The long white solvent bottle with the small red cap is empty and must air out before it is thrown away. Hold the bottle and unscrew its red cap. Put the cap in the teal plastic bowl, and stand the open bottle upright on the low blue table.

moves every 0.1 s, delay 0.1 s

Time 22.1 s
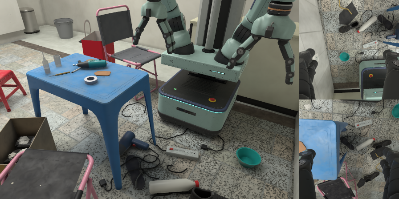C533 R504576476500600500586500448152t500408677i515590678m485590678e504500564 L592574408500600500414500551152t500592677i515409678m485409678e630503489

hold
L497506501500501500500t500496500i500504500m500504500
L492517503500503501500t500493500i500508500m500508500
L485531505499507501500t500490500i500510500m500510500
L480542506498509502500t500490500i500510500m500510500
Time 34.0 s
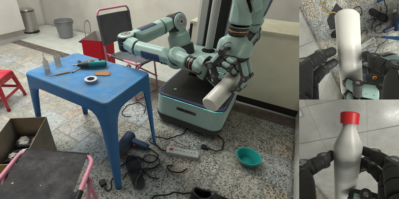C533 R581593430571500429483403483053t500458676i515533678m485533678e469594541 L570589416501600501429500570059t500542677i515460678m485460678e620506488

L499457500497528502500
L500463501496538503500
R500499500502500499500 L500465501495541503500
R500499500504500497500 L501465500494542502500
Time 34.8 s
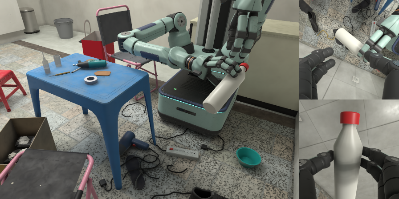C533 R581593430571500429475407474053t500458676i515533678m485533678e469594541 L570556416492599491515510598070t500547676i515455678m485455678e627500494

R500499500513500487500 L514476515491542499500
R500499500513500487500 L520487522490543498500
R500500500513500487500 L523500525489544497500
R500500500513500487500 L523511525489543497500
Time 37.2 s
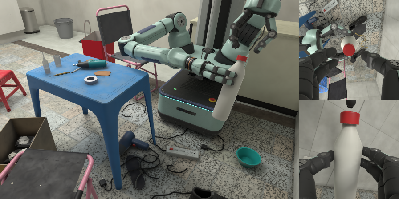C533 R582593430571499430434464434053t500458676i515533678m485533678e470600541 L590562438475593474576502436056t500540676i515462678m485462678e662488524

L496513497489542489500t500498500i500502500m500502500
L496512498489540489500t500492498i500506499m500507499
L496510498491533491500t500498500i500502500m500502500
L497506499494523494500t500497500i500502500m500503500
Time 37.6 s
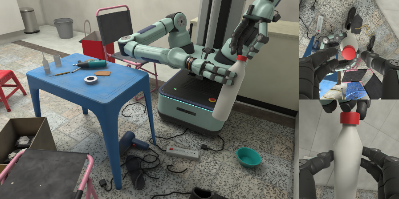C533 R582593430571499430434464434053t500458676i515533678m485533678e470600541 L588569436475593474517478404052t500538676i515463678m485464678e661488522

L499504499497513496500t500493499i500506499m500506499
L500501500498506498500t500499500i500501500m500501500
Lm500499500
hold
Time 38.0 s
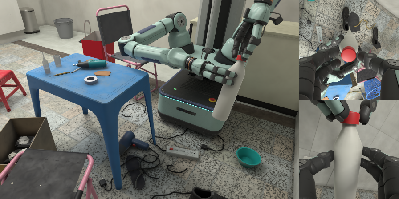C533 R582593430571499430434464434053t500458676i515533678m485533678e470600541 L587571436475593474493472404041t500532676i515468677m485469678e660488521

hold
L500501499t500499500i500501500m500501500
L500502498t500496500i500504500m500505500
L500502498
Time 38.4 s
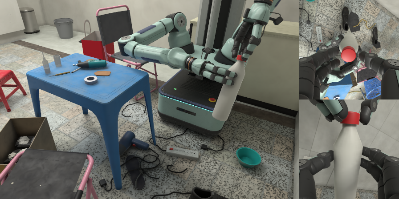C533 R582593430571499430434464434053t500458676i515533678m485533678e470600541 L587571436475593474493471404045t500535676i515466678m485467678e660488521

Lt500496500i500504500m500505500
Lt500496500i500504500m500505500
Lt500496500i500504500m500505500
Lt500496500i500504500m500505500
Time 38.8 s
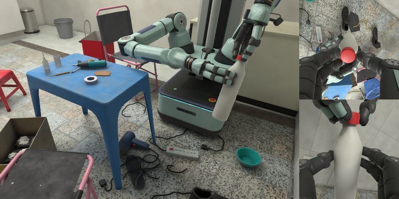C533 R582593430571499430434464434053t500458676i515533678m485533678e470600541 L587571435475593474493471404034t500529676i515472678m485474678e660488520

Lt500496500i500504500m500505500
Lt500496500i500499500m500505500
Lt500501500m500505500
Lt500495499i500505499m500504499
Lt500483494i500515496m500513495
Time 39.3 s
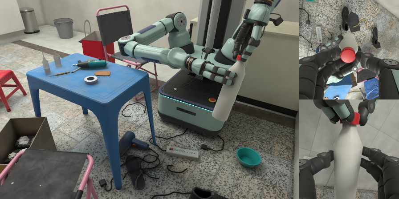C533 R582593430571499430434464434053t500458676i515533678m485533678e470600541 L587571435475593474493471404028t500526676i515472678m485479678e660488520

Lt500480492i500516495m500514494
Lt500479492i500516495m500515494
Lt500479491i500517494m500516494
L500500500501497501500t500478491i500519494m500517494
L500500500502492503500t500477490
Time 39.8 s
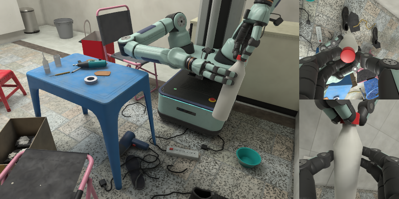C533 R582593430571499430434464434053t500458676i515533678m485533678e470600541 L587571435475593474493472404023t500523676i515475678m485480677e660488520

L500500500503488504500i500520493m500517493
L500499500504485504500t500473488i500522492m500520492
R500500500500500500500 L501499500505483504500t500470486i500525491m500522491
Rt500533490i500472491m500472490 L501500499505481505500t500469485i500526490m500523490
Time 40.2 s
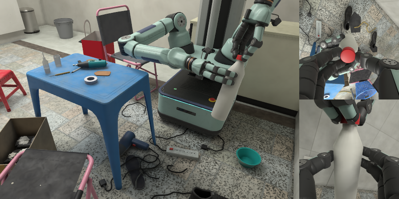C533 R582593430572500430435464433051t500459675i515533678m485533678e469600541 L587571435475593474512476404023t500523676i515475677m485481677e660488520

L501500499505480506500t500470485
L501500499505480506500
L502499500505480506500
L502500500505479505500
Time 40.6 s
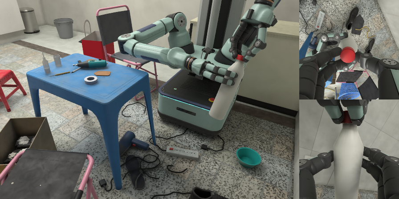C533 R582593430572500431436464432050t500460675i515533678m485533678e469597541 L587571435475593474538485409021t500523675i515475677m485483676e660488520

L502500500504483504500i500527490m500518493
Li500528489m500513495
hold
hold
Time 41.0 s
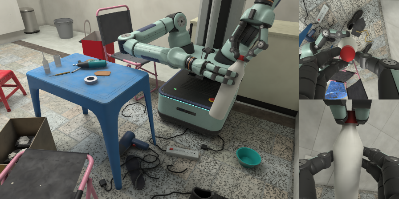C533 R582593430573500431436463432050t500460675i515532678m485532678e469597541 L587571435475593474553491416019t500522675i515474678m485487675e660488520

Lt500485494i500515495m500506497
L502499500t500501500i500501500m500501500
Li500500501m500499500
Lt500501500i500499500
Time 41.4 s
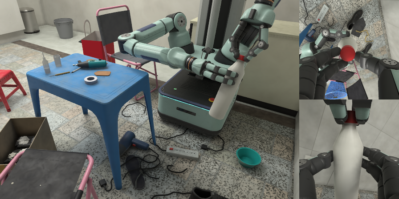C533 R582593430573500431436463432050t500459675i515532678m485532677e469597541 L587571435475593474553491416022t500524676i515473678m485486676e660488520

hold
L501500501500500500500t500500499i500500499m500500499
L500500501498508498500t500504499i500496499m500496499
L500500501495518495500t500510500i500492499m500485501
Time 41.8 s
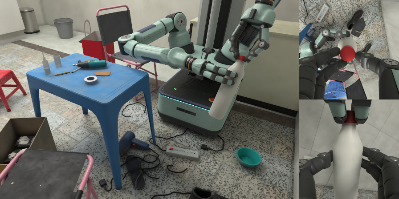C533 R582593430572500430435464433050t500459675i515531678m485531677e469599541 L588571435475593474553491416025t500525675i515471678m485484676e660488520

L500500501492528492500t500512501i500491500m500478502
R499499500 L500501501491534490500t500507501i500495500m500478502
L499501501491533491500t500503501i500500501m500489501
L498500500493528492500m500499501
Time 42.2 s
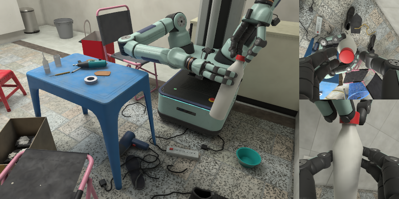C533 R581593430571500430434464434050t500459676i515531678m485531677e469600541 L588571435475593474520479404049t500536676i515463678m485465677e660488521

L499499500496517495500i500503500m500504500
L499500500m500504500
hold
hold
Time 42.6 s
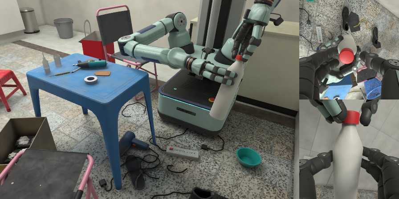C533 R581593430571499430434464434050t500459676i515531678m485531677e469600541 L587571435475593474493472404049t500536676i515465678m485465678e660488520

Rm500474492 L499500502t500497500i500503500m500502500
L498500504t500495500i500505500m500504500
Lm500504500
Lt500496500i500505500m500504500
Lt500496500i500505500m500504500
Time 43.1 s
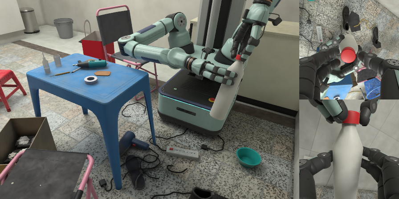C533 R582593430571499430434464434050t500459675i515531678m485531677e469600541 L587571436475593474493472404041t500532676i515469678m485468678e660488521

Lt500496500i500505500m500504500
Lt500496500i500505500m500504500
Lt500496500i500505500m500504500
Lt500499500i500499500m500504500
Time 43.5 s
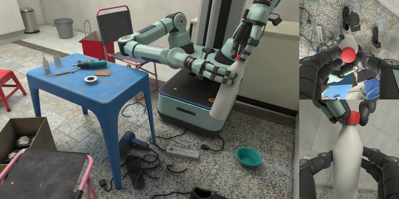C533 R582593430571499430434464434050t500459675i515531678m485531677e469600541 L587571436475593474493472404032t500528676i515474678m485472678e660488521

Lt500501500i500499500m500504500
Lm500504500
Lm500504501
Lm500504500
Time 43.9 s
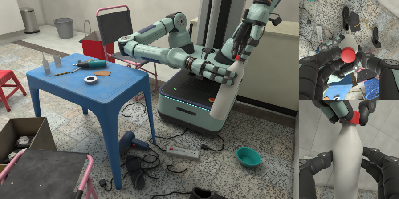C533 R582593430571500430434464434050t500459675i515531678m485531677e469600541 L587571436475593474493472404030t500528677i515473678m485477678e660488521

Lm500505500
Li500501500m500501500
Lt500490497i500508497m500507497
Lt500484495i500513496m500512496
L500500500500497501500t500483494i500513496m500513495
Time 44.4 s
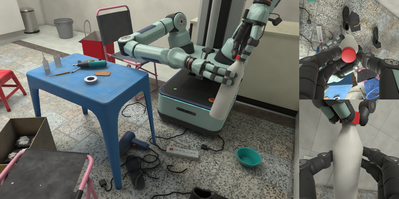C533 R582593430571500430434464433050t500459675i515531678m485531677e469600541 L587571436475593474493472404029t500528677i515474678m485480678e660488521

L500500500502492502500t500482493i500515495m500515494
L500499500503488504500t500479491i500517494m500517493
L500499499504485504500t500476490i500520493m500519492
L501499500504483505500t500473488i500522492m500521491
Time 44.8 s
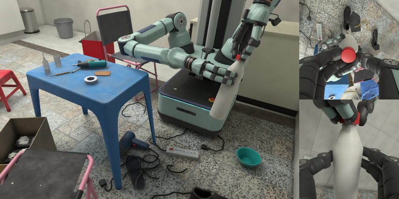C533 R582593430572500430435464433050t500459675i515531678m485532677e469599541 L587571436475593474500473404024t500525676i515476677m485482677e660488521

L500500500505481505500t500470486i500525490m500524489
L501499500505480506500i500524491m500523490
L501499499505480506500
Rt500532491i500472489 L501499500506480506500m500524490
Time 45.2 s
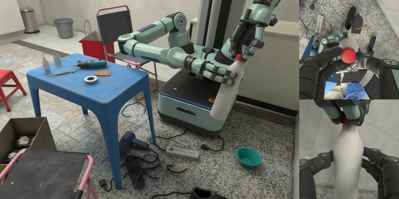C533 R582593430572500431435464432050t500460675i515532678m485532678e469597541 L587571436475593474528481406022t500524675i515477677m485482677e660488521

L501500500506479506500
L501500500504483504500
L501500500502491502500
hold
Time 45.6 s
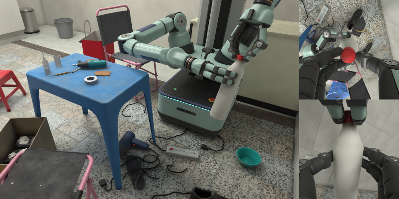C533 R582593430572500431436464432050t500460675i515532678m485532678e469597541 L587571436475593474550490414022t500524675i515477677m485482677e660488521

hold
L500499500
hold
hold
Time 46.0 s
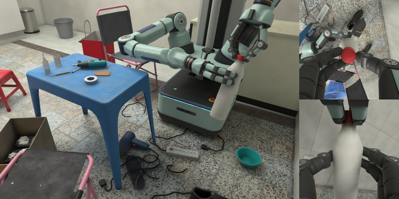C533 R582593430572500430435464433050t500459676i515531678m485531678e469599541 L587571436475593474554491416022t500524675i515477677m485482677e660488521

L501499500503487504500
L501499500507473508500
L501499500509464510500t500473488i500522492m500522491
L501500500510461510500t500472487i500522491
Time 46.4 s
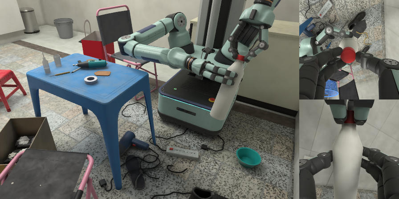C533 R582593430571500430435464433050t500459676i515531678m485531677e469599541 L587571436475593474569498427022t500524675i515477677m485482677e660488521

L502500501511460511500t500471487i500524491m500523490
L502500501511460512500
L501499501511460511500
L501499501511459511500
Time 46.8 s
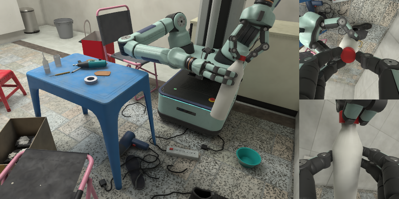C533 R582593430571500430434464433050t500458676i515531677m485531677e469600541 L588571436475593474594517470022t500524675i515477677m485482677e660488521

L501500501511459511500
L501500501511459511500
L501500502511459511500
L501500502511460512500
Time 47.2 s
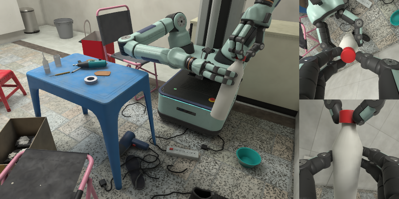C533 R582593430571500430434464433050t500458676i515531677m485531677e469600541 L588572436475593474587533537022t500524675i515477677m485482677e660488521

L500499502510460512500
L500499502511460511500
L499499502511461511500
L500500501511461511500
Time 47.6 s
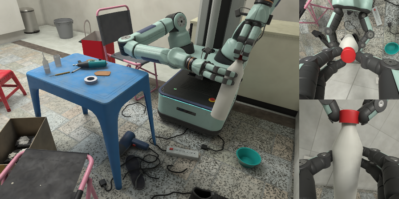C533 R582593430571499430434464433050t500458676i515531677m485531677e469600541 L588572437475593474545535582022t500524675i515477677m485482677e661488522

L500499501510461511500
L499499501510461511500
L499499501511461511500
L499499501511461511500
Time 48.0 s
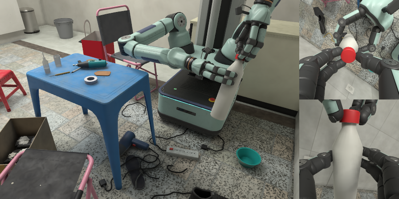C533 R581593430571500430434465433050t500458676i515531677m485531677e469600541 L588572437475593473488524596022t500524675i515477677m485482677e661488522

L499499501511461511500
L498499501511461511500
L498499501511461511500
L498498501510461511500
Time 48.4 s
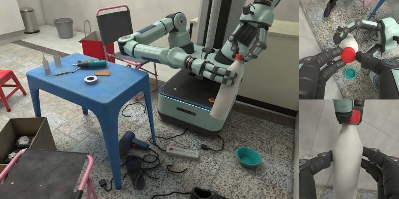C533 R581593430571500430434465433050t500459676i515531677m485531677e469599541 L588572438475593474435504576022t500524675i515477677m485482677e661488522

L499498500511460511500
L499498500511459511500
L499499499511459512500
L499499499511460512500
